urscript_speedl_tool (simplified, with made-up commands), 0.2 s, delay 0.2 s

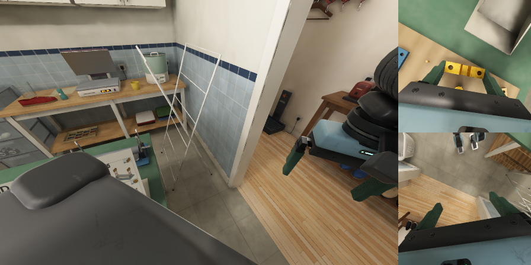R 247 248 145, 0 100 0, -89 0 45, 110. L -744 535 95, 38 87 31, 64 0 -77, 82. Base. Head 27 40. Camera 1440, 0 64 77, 100 0 0

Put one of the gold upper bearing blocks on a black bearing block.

right: speedl(in_tool([0.000, 0.000, 0.000, 0.00, 0.00, 0.00]), a=5)
right: rq_move(0)
left: speedl(in_tool([0.000, 0.000, 0.000, 0.00, 0.00, 0.00]), a=5)
left: rq_move(94)
set_base([0.000, 0.000, 0.00])
set_head([0.00, 0.00])
